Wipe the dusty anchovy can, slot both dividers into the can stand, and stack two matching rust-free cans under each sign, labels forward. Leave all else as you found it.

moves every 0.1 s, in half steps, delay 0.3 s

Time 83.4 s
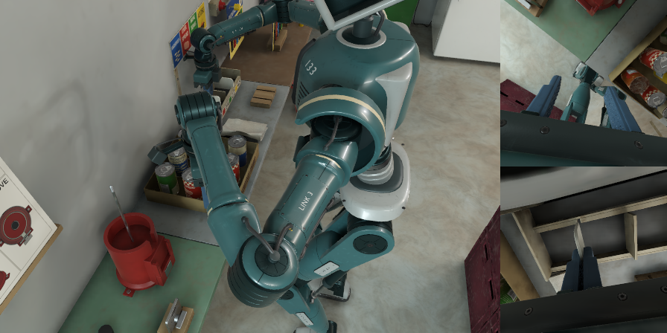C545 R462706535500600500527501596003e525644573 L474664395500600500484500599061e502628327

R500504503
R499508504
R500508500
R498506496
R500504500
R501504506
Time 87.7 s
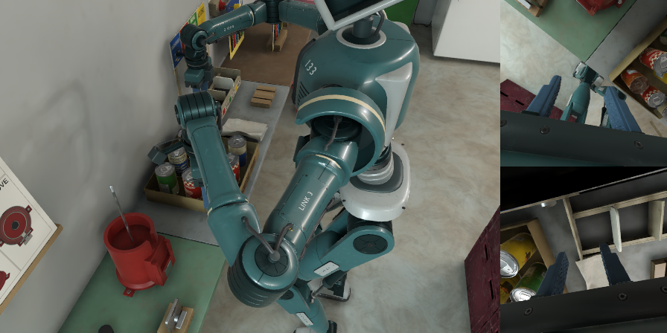C545 R456694514500600500527500596054e512642564 L474664395500600500484500599061e502628327

R478488414499500502503
R484490439499500502500
R490494464
R495498484
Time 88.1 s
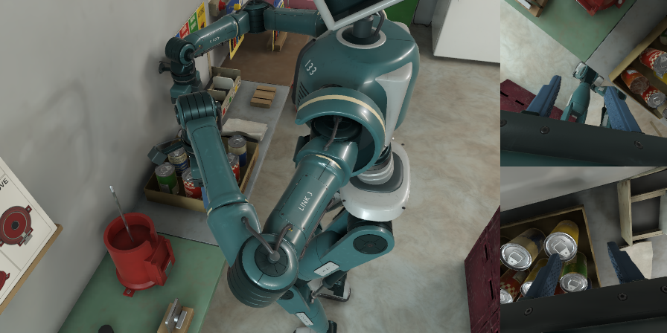C545 R450692492500600500527500596068e499641548 L474664395500600500484500599061e502628327

hold
hold
R500514500
R497530500
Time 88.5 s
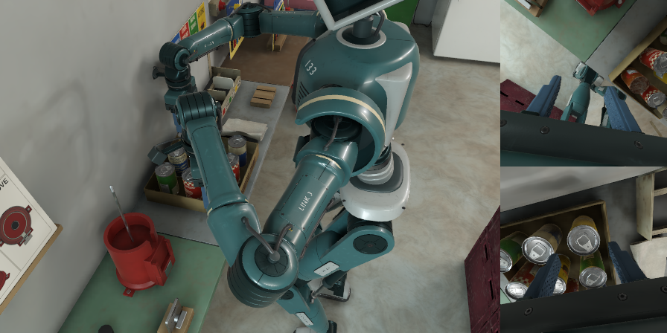C545 R449691487500600500527500596068e496641544 L474664395500600500484500599061e502628327

R496542502
R496548502
R499544502
R500534500500500500475
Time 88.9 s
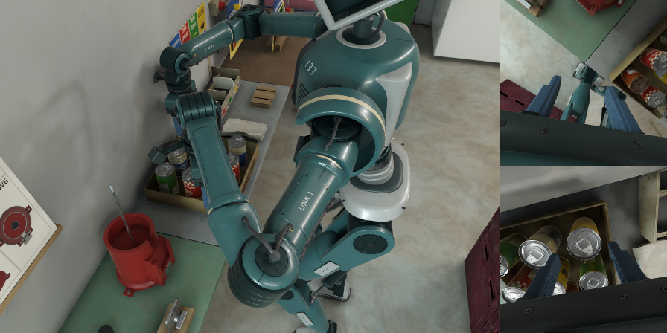C545 R448696487500600500527500596068e497643544 L474664395500600500484500599061e502628327

R500518500
hold
R500500500
R500498500
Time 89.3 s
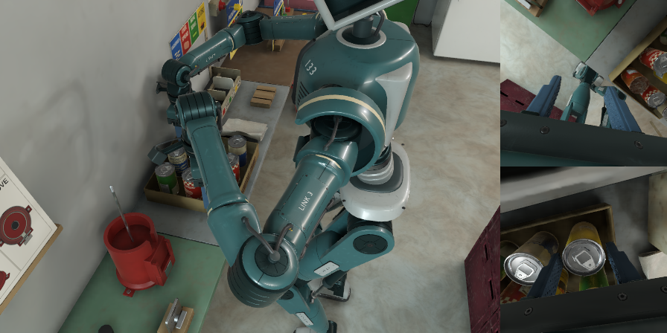C545 R448704488500600500527500596054e497647544 L474664395500600500484500599061e502628327

R500484500500502500500
R500464500
R500442503500504500500
R502430507500506500500
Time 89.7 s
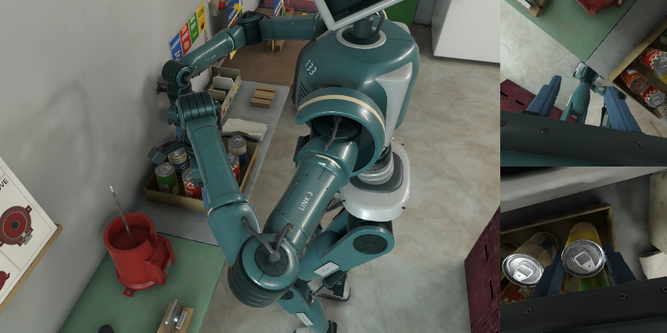C545 R448703488500600500528500596053e497646544 L474664395500600500484500599061e502628327

R507430521500508500500
R512444537500508500500
R520462566500510500500
R526476594500512500500
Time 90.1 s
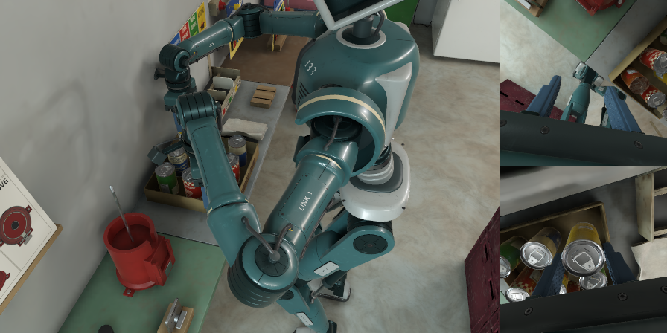C545 R449689490500600500531500595053e497640546 L474664395500600500484500599061e502628327

R529488609500514500500
R533494614500514500500
R534496615501514498500
R533496617501514498500
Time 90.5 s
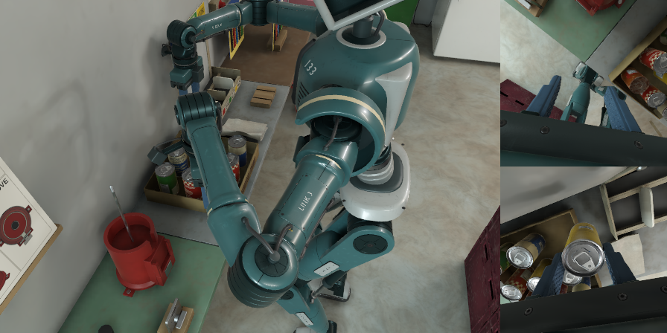C545 R454683508499600500540501592053e507637560 L474664395500600500484500599061e502628327

R532496616500514500500
R533496617500514500500
R533496617501514498500
R533496617501514498500
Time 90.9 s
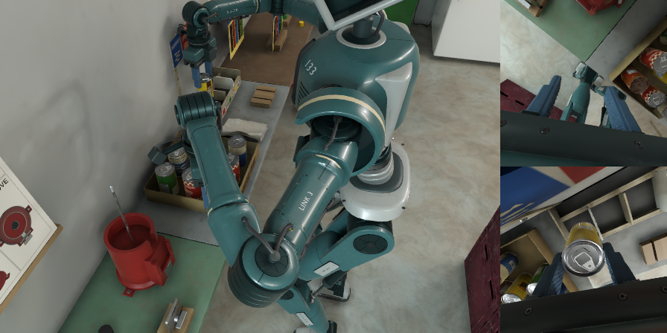C545 R461682534499600500550501587053e524636574 L474664395500600500484500599061e502628327

R533496617500514500500
R533496611500514500500
R528502600500514500500
R523510578500510500500
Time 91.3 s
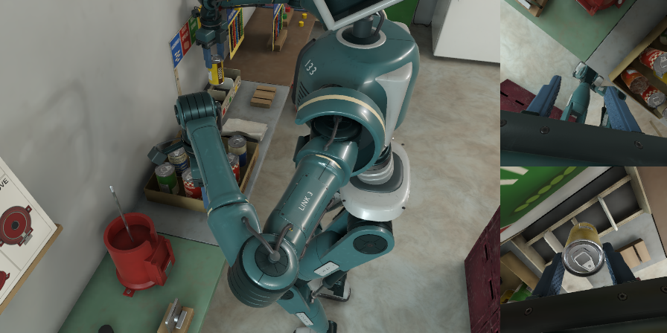C545 R469682560500600500559501581053e540635581 L474664395500600500484500599061e502628327

R513518545502506501500
R504522518503504500500
R501516506501502498500
hold
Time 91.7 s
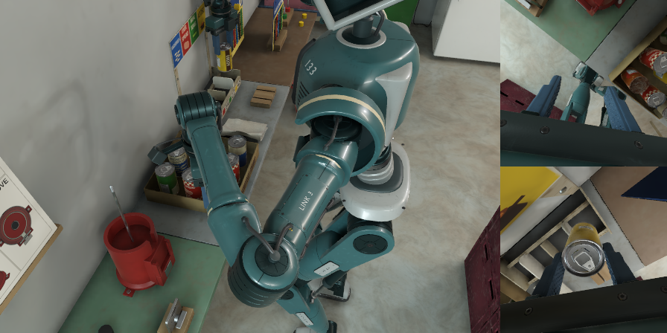C545 R474684577499600499565501576053e548635584 L474664395500600500484500599061e502628327

hold
hold
R500514500
R500530500
R500542500
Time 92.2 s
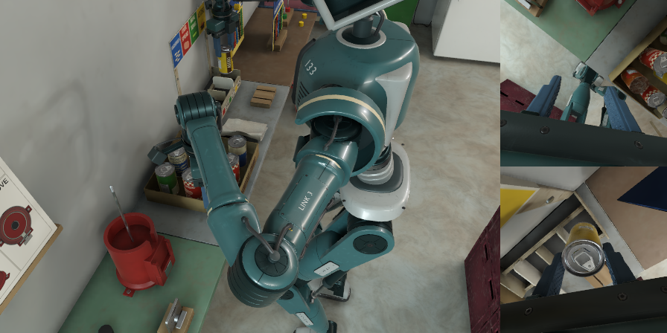C545 R474686578500600500565500576053e548636584 L474664395500600500484500599061e502628327

R499546502
R500546500
R500536500
R500520500
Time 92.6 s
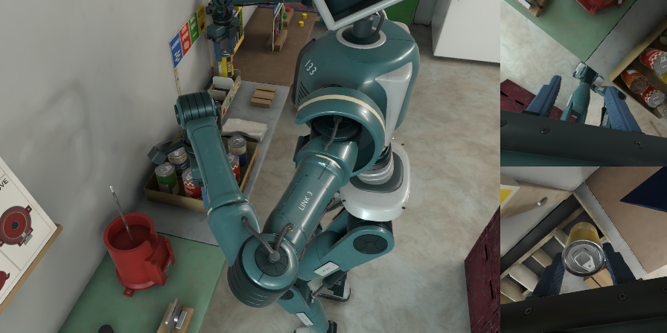C545 R474693578500600500565500576053e548638583 L474664395500600500484500599061e502628327

R500508500500500500510
R500504500500500500506
hold
hold
